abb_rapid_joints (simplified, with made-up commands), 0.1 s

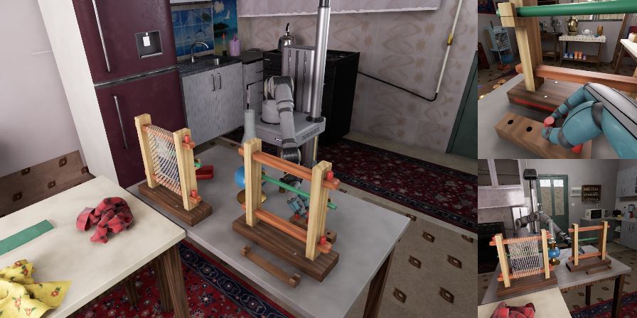R joints -42 66 2 66 6 -8 51, 528 488 865, 0 71 -71, 100 -1 0, 4, tips 13 26 104, 13 49 105, 5 37 56. Torso joints 570. Base. Camera 1285 913 1532, -64 -61 -47, -67 74 -4
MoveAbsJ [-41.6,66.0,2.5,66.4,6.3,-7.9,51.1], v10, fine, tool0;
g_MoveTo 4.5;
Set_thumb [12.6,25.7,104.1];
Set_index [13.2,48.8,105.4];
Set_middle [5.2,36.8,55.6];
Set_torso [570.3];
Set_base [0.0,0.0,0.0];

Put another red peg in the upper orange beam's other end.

MoveAbsJ [-41.6,63.4,2.2,67.7,6.6,-6.5,50.9], v150, fine, tool0;
g_MoveTo 0.0;
Set_thumb [14.6,37.7,101.1];
Set_index [15.2,37.0,100.9];
Set_middle [5.2,36.7,54.7];
